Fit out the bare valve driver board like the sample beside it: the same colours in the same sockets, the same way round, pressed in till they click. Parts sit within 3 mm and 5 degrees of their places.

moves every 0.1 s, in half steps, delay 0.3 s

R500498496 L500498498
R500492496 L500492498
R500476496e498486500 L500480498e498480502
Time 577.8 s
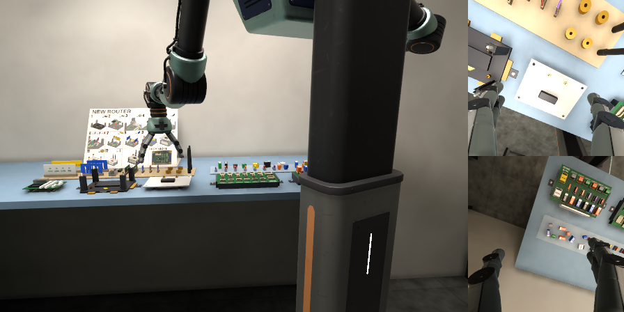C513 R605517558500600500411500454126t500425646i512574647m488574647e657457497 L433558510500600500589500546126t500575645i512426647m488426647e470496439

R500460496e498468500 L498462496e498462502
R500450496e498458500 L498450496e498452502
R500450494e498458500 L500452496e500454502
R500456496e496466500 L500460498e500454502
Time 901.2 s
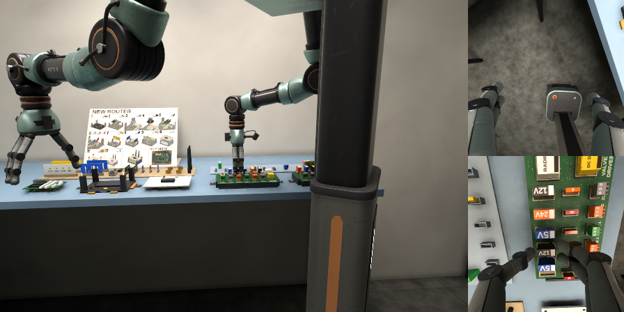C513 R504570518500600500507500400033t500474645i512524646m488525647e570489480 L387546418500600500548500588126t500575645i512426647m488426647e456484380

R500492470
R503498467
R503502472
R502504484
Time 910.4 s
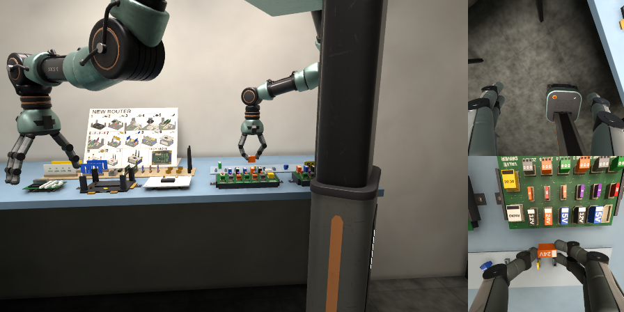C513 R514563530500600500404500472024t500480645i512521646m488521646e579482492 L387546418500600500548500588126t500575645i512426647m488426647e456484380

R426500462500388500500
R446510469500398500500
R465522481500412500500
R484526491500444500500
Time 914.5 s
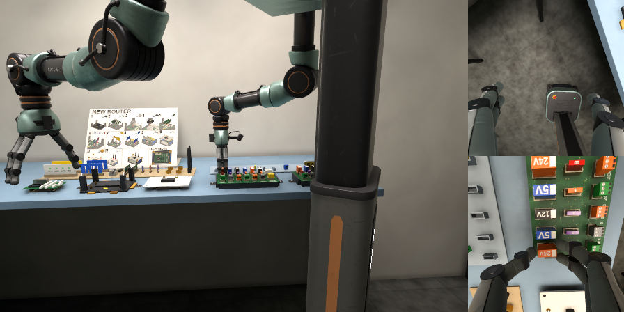C513 R489572517501600500508499400032t500475646i512525647m488525647e554492478 L387546418500600500548500588126t500575645i512426647m488426647e456484380

R502482497502500501500
R504478495503500502500
R503478490
R503484480
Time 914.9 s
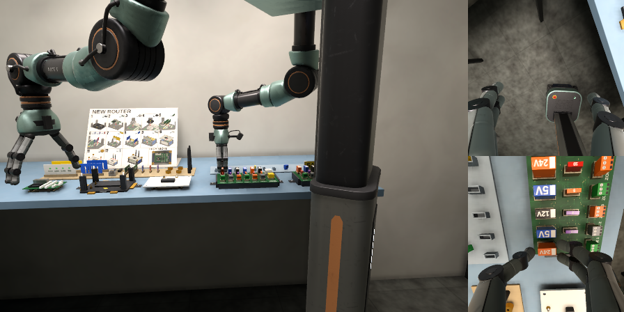C513 R489570517501600500508500400034t500474646i512525647m488525647e555492478 L387546418500600500548500588126t500575645i512426647m488426647e456484380

R503492470
R504498465
R503502472
R502506484
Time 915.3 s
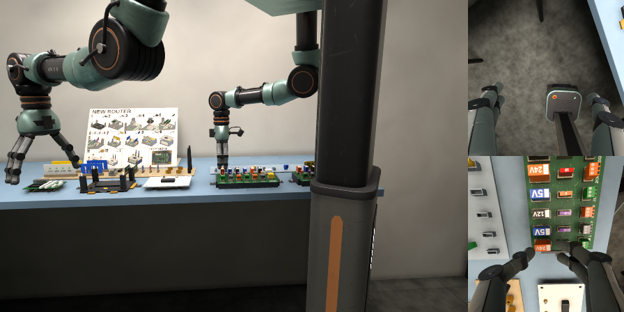C513 R489567514500600501508501400034t500474646i512525646m488525647e557493475 L387546418500600500548500588126t500575645i512426647m488426647e456484380

R504510495
R504518501
R506524502
R510532500
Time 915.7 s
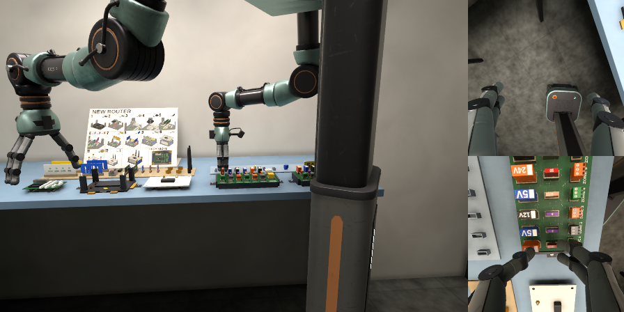C513 R490568510500600501508501400034t500474646i512525647m488525647e558493471 L387546418500600500548500588126t500575645i512426647m488426647e456484380

R512538497t500496501
R512540497t500494503
R512536494t500493504
R512530491491500498500t500491505
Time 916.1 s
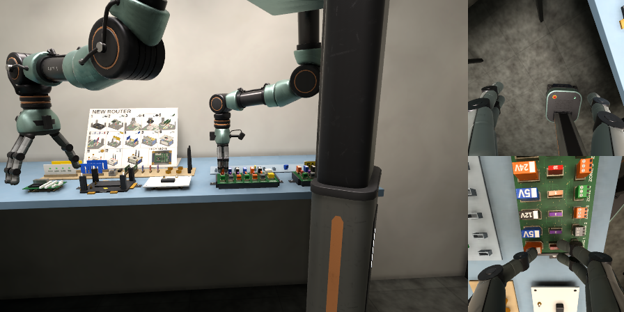C513 R490569511499600504508504400029t500479643i512525646m488525647e558493472 L387546417500600500548500588126t500575645i512426647m488426647e456483380

R510520490t500489506
R506506489t500489506
R503502492t500489506
R502504497t500490504
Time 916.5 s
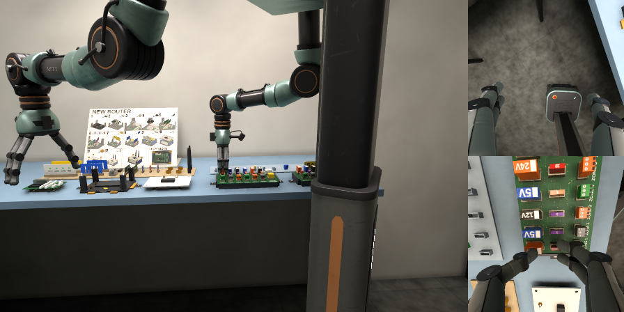C513 R490569511498600505508505400030t500478643i512525646m488525647e558493471 L387546418500600500548500588126t500575645i512426647m488426647e456483380

hold
hold
hold
R502490501t500485501i500507500m500507500
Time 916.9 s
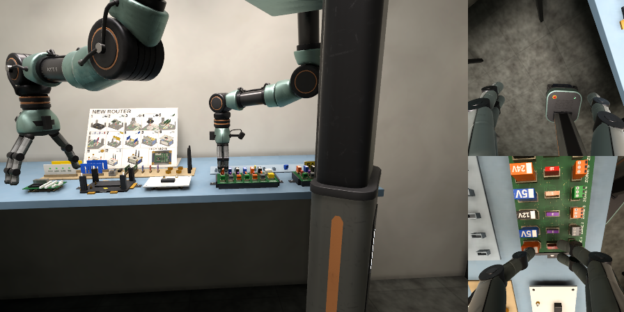C513 R490568510499600502508502400034t500474647i512525647m488525647e558493471 L387546418500600500548500588126t500575645i512426647m488426647e456484380

R502470501t500476500i500513500m500513500
R502438501t500485498
R504412498t500498498
R505400496t500506498i500504500
R504406495t500506499
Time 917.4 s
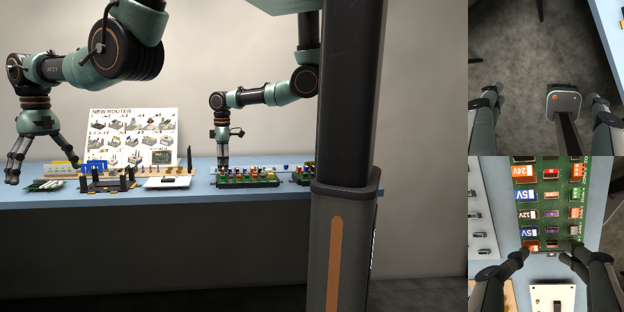C513 R490565510500600501508501400058t500457648i512532647m488532647e559493472 L386546418500600500548500588126t500575645i512426647m488426647e456484380

R501424498
R500448500
R500472500
hold
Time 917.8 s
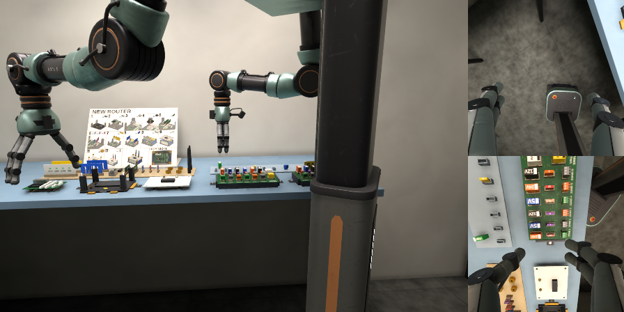C513 R490545510499600501508501400061t500460645i512538647m488537647e562492475 L387546418500600500548500588126t500575645i512426647m488426647e456484380

hold
hold
hold
hold
